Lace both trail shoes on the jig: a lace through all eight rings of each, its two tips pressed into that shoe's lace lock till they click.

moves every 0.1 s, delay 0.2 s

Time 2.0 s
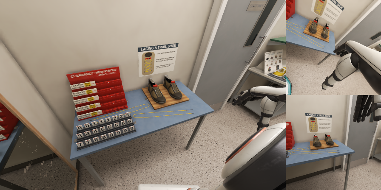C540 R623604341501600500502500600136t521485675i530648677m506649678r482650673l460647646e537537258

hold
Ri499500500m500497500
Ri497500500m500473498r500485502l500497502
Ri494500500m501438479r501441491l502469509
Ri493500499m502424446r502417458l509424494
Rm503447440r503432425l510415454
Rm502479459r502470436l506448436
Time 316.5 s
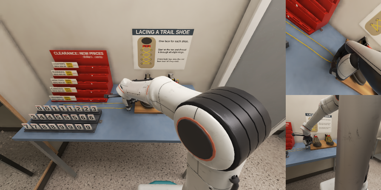C540 R476646393500600500496500600000t524559654i527575656m509562591r486558582l469559574e529540278

R504499467500482501500
R506499465499479501500m500501499r500502499
R510499472499481501500
R512499480499484501500
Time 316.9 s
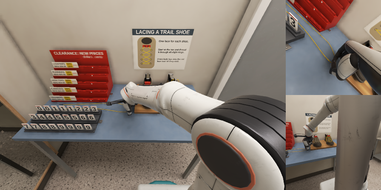C540 R477646380501600500471500596000t525559654i527575656m509564589r486560580l469560572e536538268

R514499484499485501500
R517499487499486501500
R519499490499487501500
R520500491499487501500
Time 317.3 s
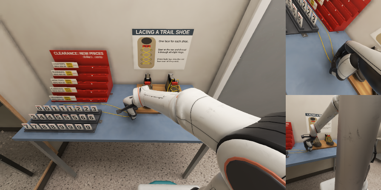C540 R483646373501600501450500586000t525559654i527575656m509564589r486561579l469560572e539537261

R521499491499485501500
R524499491499484501500
R527499491499483500500
R530499490500482500500
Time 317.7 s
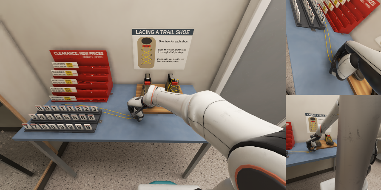C540 R492646369500600500432500573000t525559654i527575656m509564589r486561579l469560572e540537258

R537499489500482501500
R545500489499483501500
R549500491498487500500
R553500492498491499500
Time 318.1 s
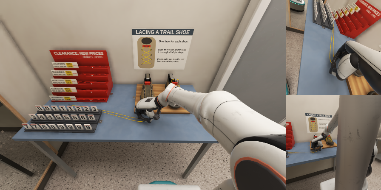C540 R507646365499600502415498552000t525560654i527575656m509564589r486561579l469560572e540537258

R553500493498496499500
R555501493498498499500
R555501493498498499500
R555500494498498498500
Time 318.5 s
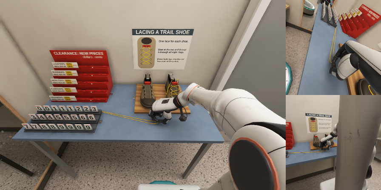C540 R530646361498600502410498544000t525560654i527575656m509564589r486561579l469560572e541537261

R556500494498498498500
R555500494498498498500
R556501493498498499500
R554501493498498499500
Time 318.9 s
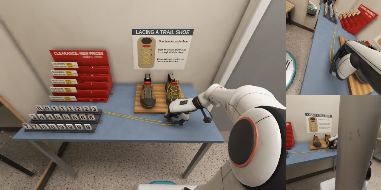C540 R554645359499600502409498541000t525560654i527575656m509564589r486561579l469560572e544537267

R555501493499498498500
R552502494499498498500
R546503495
R540505496
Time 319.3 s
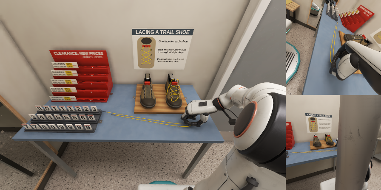C540 R578646356499600502408498538000t525560654i527575656m509564589r486561579l469560572e553539274

R532506497
R523506497
R512503498
hold
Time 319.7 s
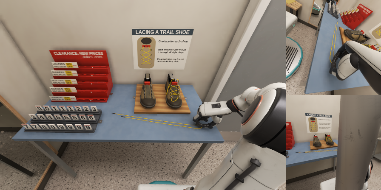C540 R592648355499600501408499538000t525560654i527575656m509564589r486561579l469560572e560542279

hold
hold
hold
hold
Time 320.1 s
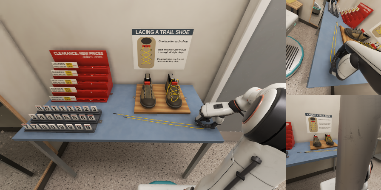C540 R593648355500600500408500538000t525560654i527575656m509564589r486561579l469560572e560542280

R499499500
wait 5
Rt502514492i503486492m500499502r500500502l501499502
Rt501503497i501497497m500497505r500498506l501498505
Rt500491501i499507500m500496511r500497512l501498507
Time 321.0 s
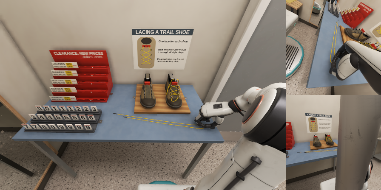C540 R593648355500600500408500538000t525560654i527575656m509564589r486561580l469559572e560542280

Rt500489502i499510501m500499509r500498507l501497509
Rt499489502i498510502m500500506
Rt499495500i499504501m500500503r500500503
Rt500499499m499500503l500500502
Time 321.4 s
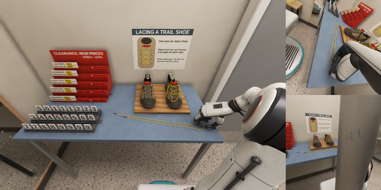C540 R593648355500600500408500538002t525549655i525584657m509561600r486558590l470556582e560542280

Rm499500503r500500503
R498495500m500501503r500500502
R495489500500501500500
R486488502500504500500m500501502
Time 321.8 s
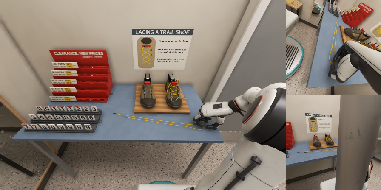C540 R592648355500600500408500538003t524548654i525585657m509561603r486558593l469555584e560542279

R475491504500507500500
R461492506500511500500
R449490509500515500500
R443488510500516500500
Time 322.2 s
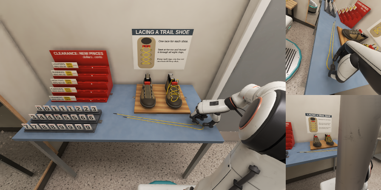C540 R581643357500600500412500548003t524548654i525585657m509561605r486557594l470556584e552539273

R440488510501517500500
R441488510501517500500
R441488510501518501500
R442488510502517501500
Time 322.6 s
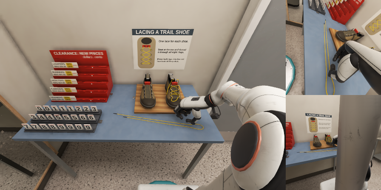C540 R557639362501600498427502569003t524548654i525585657m509561605r486557594l470556584e540537259

R444489509502516501500
R449490508502515501500
R455491507502514501500
R457491507502512501500
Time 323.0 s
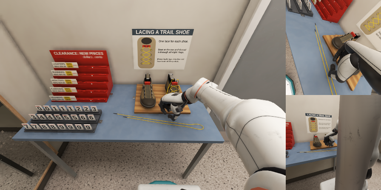C540 R532634367501600499447502585003t524548654i525585657m509561605r486557594l470556584e538538245

R459491507501511501500
R462492507501511501500
R462492508501511500500
R462493507501511500500
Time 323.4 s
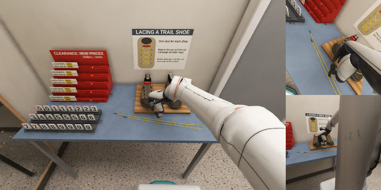C540 R514631370500600499464501593003t524548654i525585657m509561605r486557594l470556584e542539243

R461493507501511501500
R462492507501511501500
R457491508500513500500
R452491509500514500500
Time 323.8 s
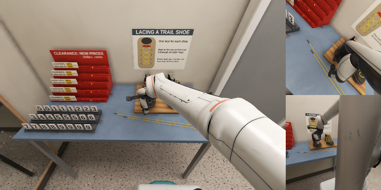C540 R497627373500600500480500598003t524548654i525585657m509561605r486557594l470556584e544538248

R453493509501514500500
R457495508501513500500
R464500506500511501500
R472507505500509501500
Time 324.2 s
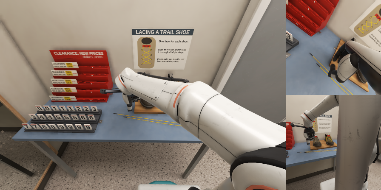C540 R476624377501600500502500600003t524548654i525585657m509561605r486557594l470556584e539537261

R476514504500508500500
R480520503500508500500
R484526503500508501500
R485532503500508501500
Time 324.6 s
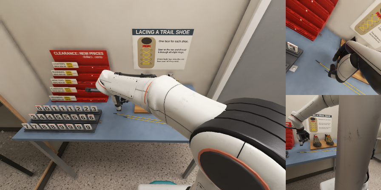C540 R465630379501600500516500599003t524548654i525585657m509561605r486557594l470556584e530538271

R487533502500507500500
R490528501501505500500
R494518500501504500500
R497508499
